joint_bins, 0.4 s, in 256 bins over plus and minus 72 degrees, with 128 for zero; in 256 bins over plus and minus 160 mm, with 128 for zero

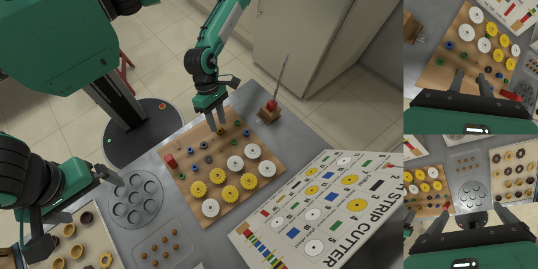R joints 106 27 -88 89 -76 99 -116, 603 -92 1047, 0 0 -100, 0 -100 0, 110. L joints 83 67 -93 129 58 -64 -91, 534 263 848, 49 -14 -86, 25 -92 30, 37. Torso joints 531. Camera 816 95 1457, -42 15 -90, 57 81 -13

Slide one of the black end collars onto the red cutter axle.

128 128 128 128 128 128 128 255 126 106 117 130 87 114 135 85 126
